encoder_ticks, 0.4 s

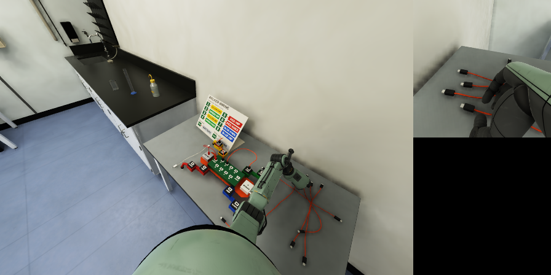R joints 39 33 65 -41 -79 111, 540 -552 34, 35 -36 -87, -75 -66 -3, 12, tips 22 34 128, 23 78 130, 8 52 90, -13 49 79. Torso joints 623. Base. Head 0 44. Camera 112 0 807, 72 0 -69, 0 -100 0
2494,2421,2791,1586,1152,3315,12,22,34,128,23,78,130,8,52,90,-13,49,79,623,0,0,2048,2048,2548

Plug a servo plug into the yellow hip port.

2513,2467,2675,1581,1221,3342,12,22,34,129,23,79,130,8,52,90,-13,49,80,623,0,0,2048,2048,2548
